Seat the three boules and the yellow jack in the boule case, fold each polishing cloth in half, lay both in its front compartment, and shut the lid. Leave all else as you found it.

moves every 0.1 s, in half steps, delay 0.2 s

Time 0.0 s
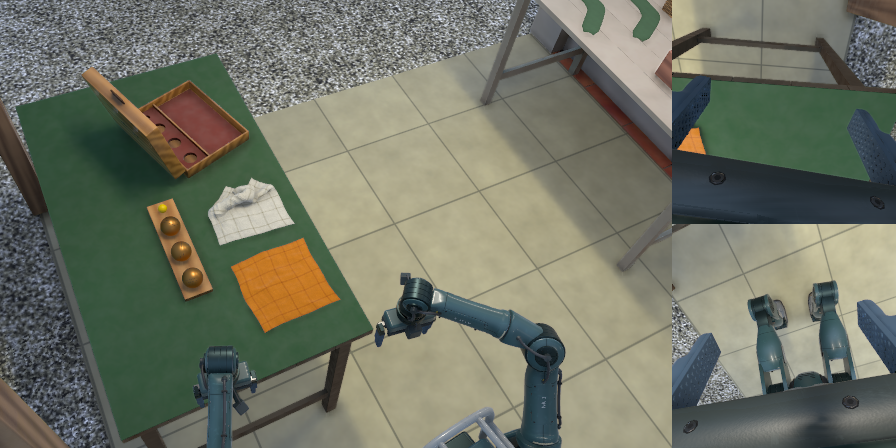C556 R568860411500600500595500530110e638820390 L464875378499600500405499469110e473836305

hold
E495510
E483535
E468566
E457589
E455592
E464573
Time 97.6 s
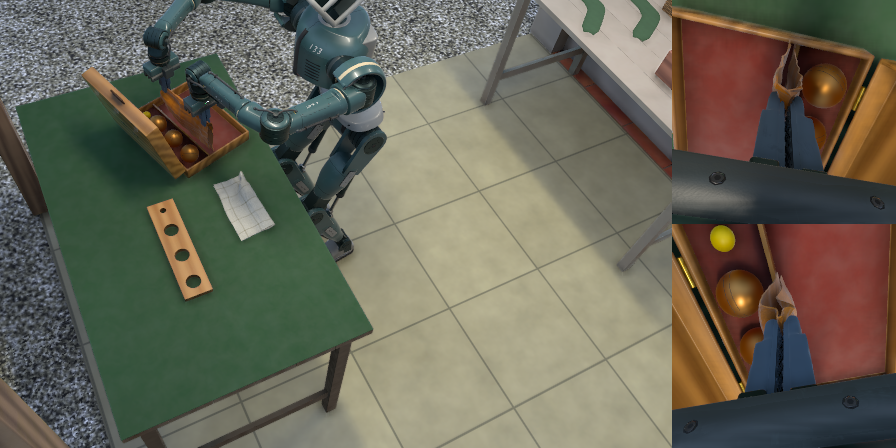C556 R386898651501600500572500569002e419844718 L422899614501600500428501431002e482845568

R509568527 L507570521
R530562530 L530564526
R541552538 L541556534e504526496
R546548543 L547550541e503520499
R547548544 L547550541e501520503
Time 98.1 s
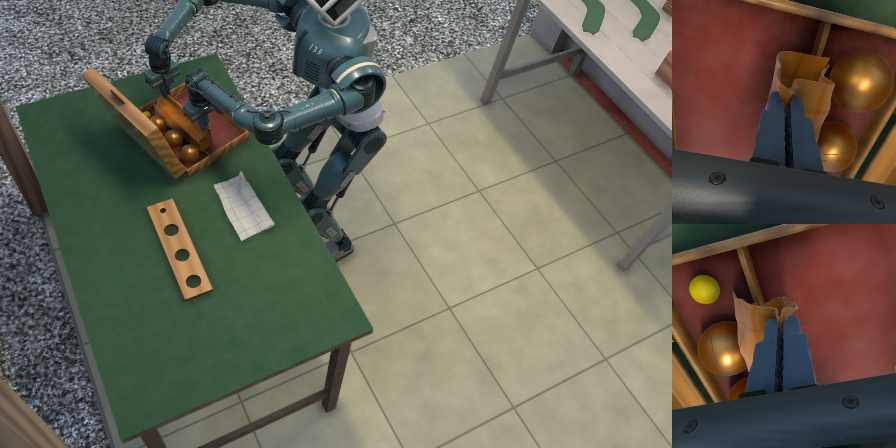C556 R388915660500600500572500569002e421851727 L425916622500600500428500430002e480854572

R545548545 L547550541
R543546544e514506543 L545546540
R536540536e513506533 L539540535
R529532528 L530534526
R524530523 L523530521
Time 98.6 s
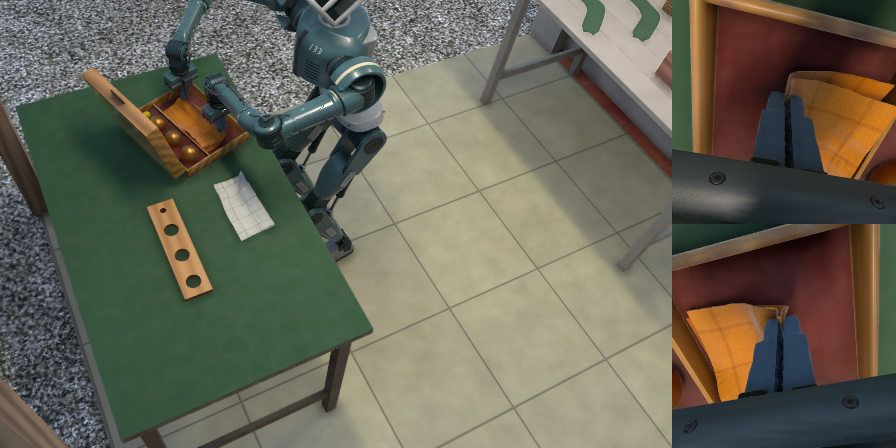C556 R401928672500600500572500569002e425855740 L437929634500600500428500430002e480860574

R519526521 L520526519
R510516512 L513516511
L503506504
hold
hold
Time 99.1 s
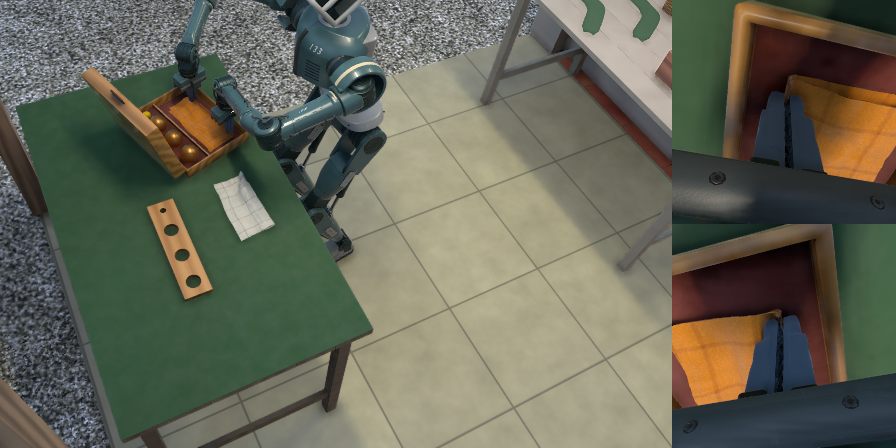C556 R404933675500600500572500569002e426857744 L441934638500600500428500430002e480864575

R499498502500498500514 L500498500500500500514
R499498502 L500496500
R500496500 L501496498
L500496500
hold
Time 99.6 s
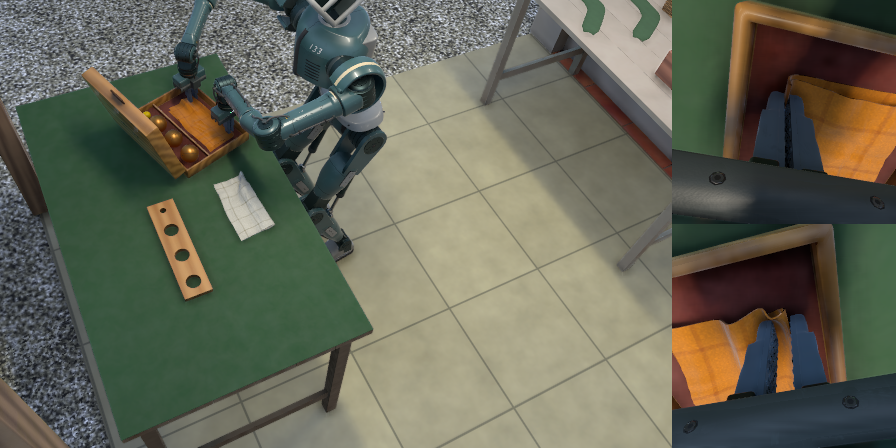C556 R404932675500600500571500570016e426856744 L441933638500600500428500431002e480863575

R500498500
hold
hold
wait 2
R500476500 L500476500
R500446500 L500446500
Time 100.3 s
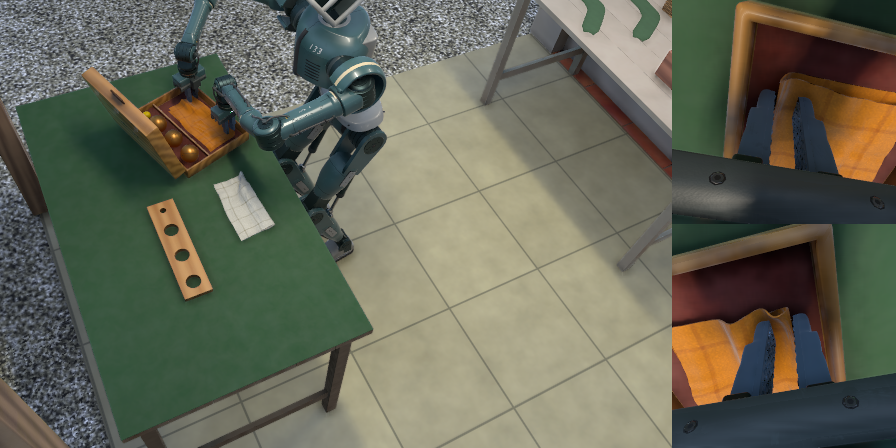C556 R404932675500600500571500570016e426856744 L441933638500600500428500430016e480863575

R500418500 L502418501
R502404496500502500514 L504404497500500500514
R514414471 L507414481500502500500e507452477
R529436443500502500500 L512436463e513458469
R543464419500502500500e472484435 L514464449501504498500
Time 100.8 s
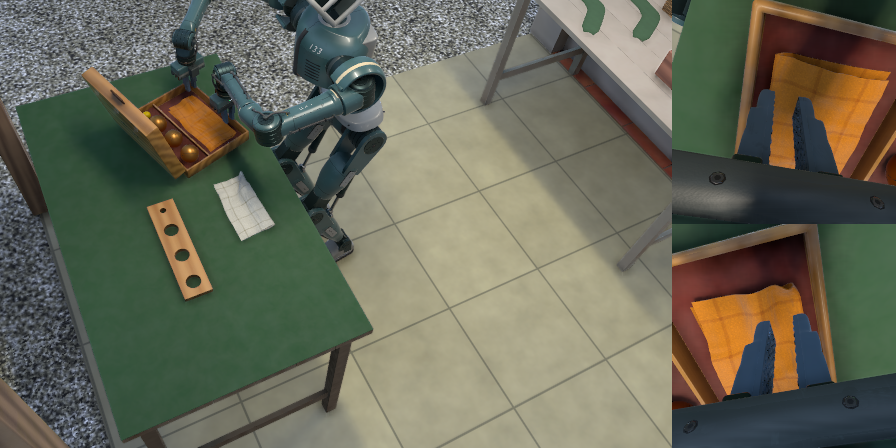C556 R405913674500600499572501569022e426849745 L441914637499600500428499431025e480853572

R550488409501504498500 L518484442
R553496403500504500500 L520494438500504500500
R555502402500504500500 L521500436498504499500
R554500402500504500500 L519498436498504499500
R553500403500504500500 L520498434500504500500
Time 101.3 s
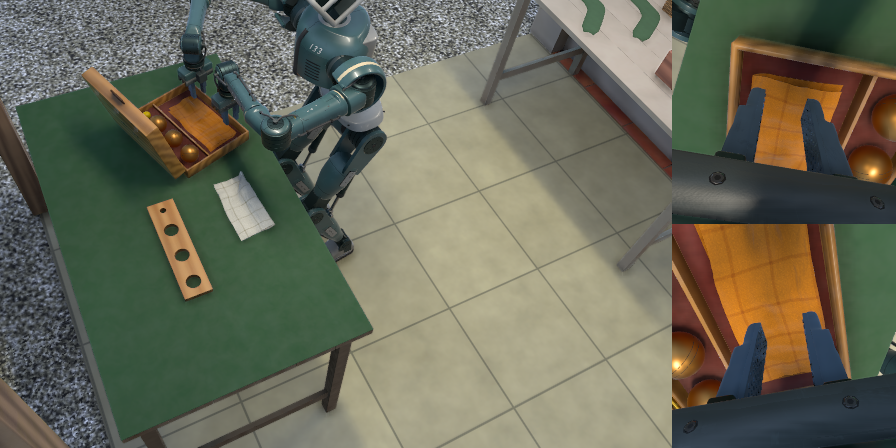C556 R419906648500600500574500567030e420847723 L446907620500600500426500433030e489849559

R554502404498506499500 L526500426500506500500
R554504404498506499500e507496401 L531504419500506500500
R553508408500506500500e514502404 L536510411500506500500
R550512413500508500500e520510411 L539514403500508500500
R546516425497508501500e522510419 L543518401500508500500
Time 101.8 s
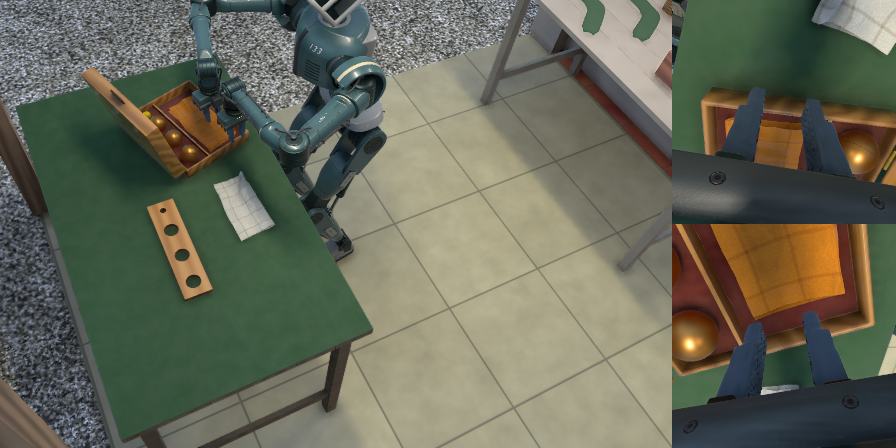C556 R432907624500600500577500563030e421848695 L453907602499600500423500437030e505849544

R542520434497506501500 L545520402499508497500
R538522441499506502500 L545520402499508497500e590504467
R535520444499508502500 L544520403500508500500e591498474
R536522446498508499500 L546524404500508500500e588502481
R536522446498508499500 L546524404500508500500e582500487
